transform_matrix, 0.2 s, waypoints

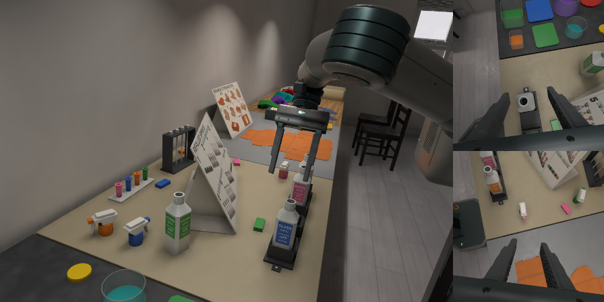R 527 -361 315, 13 32 -94, 93 -38 0, 47. L 476 315 251, 1 47 -88, 100 -2 0, 75. Base. Camera 396 1033 563, 31 -88 -36, -93 -36 9
right matrix: 0.354 0.926 0.132 0.527 0.867 -0.378 0.323 -0.361 0.349 0.000 -0.937 0.315; gripper: 0.047
left matrix: 0.019 1.000 0.012 0.476 0.882 -0.022 0.471 0.315 0.471 0.002 -0.882 0.251; gripper: 0.075
base: 0.000 0.000 0.000

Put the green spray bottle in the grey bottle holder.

right matrix: 0.355 0.926 0.132 0.528 0.868 -0.378 0.323 -0.360 0.349 0.000 -0.937 0.314
left matrix: 0.153 0.987 0.038 0.590 0.950 -0.158 0.269 0.360 0.272 -0.005 -0.962 0.261; gripper: 0.078
base: 0.000 -0.001 0.000
